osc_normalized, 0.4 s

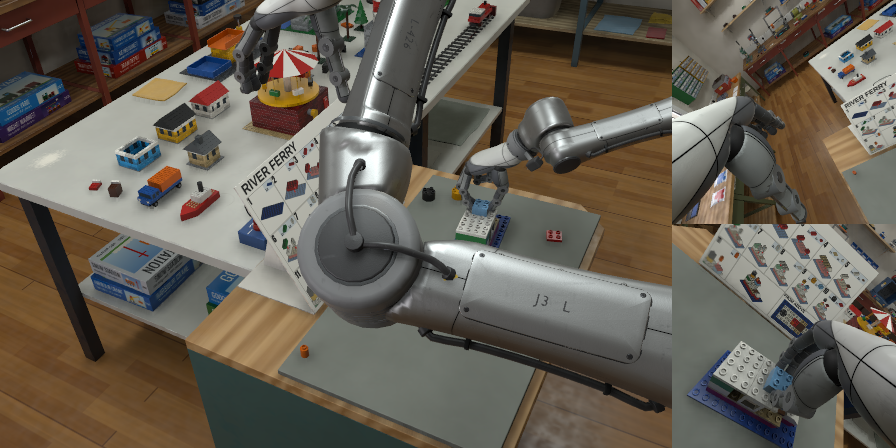R 555 -505 109, 1 1 -100, 100 2 1, 25, tips 15 31 134, 25 72 135, 7 72 134, -11 47 60. L 673 -3 599, 0 0 -100, -100 0 0, 104, tips 9 10 133, 25 -112 135, 6 -113 135, -11 -113 131. Base. Camera 293 661 957, 37 -71 -60, -90 -42 -6

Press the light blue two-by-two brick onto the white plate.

[0.014, 0.003, 0.040, 0.001, -0.014, 0.005, 0.52, -0.018, -0.186, 0.067, 0.003, 0.098, 0.024, 0.013, 0.092, 0.033, 0.000, 0.000, 0.000, 0.004, -0.004, -0.002, 0.000, 0.000, 0.000, -1.00, 0.000, 0.000, 0.000, 0.000, 0.000, 0.000, 0.000, 0.000, 0.000, 0.000, 0.000, 0.000, 0.000, 0.000, 0.000]
